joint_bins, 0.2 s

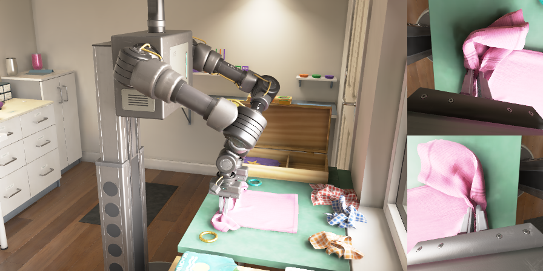R joints 69 8 -123 105 -55 -26 93, 318 -71 17, -6 7 -100, -100 1 6, 6. L joints 67 9 -120 104 -57 -26 91, 320 70 17, -6 -7 -100, 100 -2 -6, 10. Torso joints 806. Base. Camera 573 -1392 742, -23 92 -31, 97 25 1

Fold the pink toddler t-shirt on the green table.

128 128 128 128 128 128 128 15 128 128 128 128 128 128 128 21 128 128 128 128
